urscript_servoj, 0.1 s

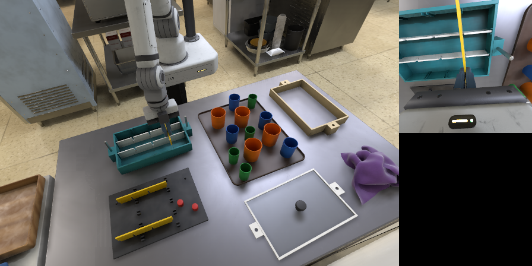R joints 20 30 127 10 16 150, 479 -141 87, 14 0 -99, 0 100 0, 3. Torso joints 493. Base. Camera 990 -162 649, -62 17 -76, 35 93 -7
servoj([0.3489, 0.5180, 2.2138, 0.1773, 0.2833, 2.6214])
rq_move(248)
set_torso([0.493])
set_base([0.000, 0.000, 0.0000])

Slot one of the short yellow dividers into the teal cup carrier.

servoj([0.3443, 0.5300, 2.2006, 0.1382, 0.2999, 2.6615])
rq_move(255)
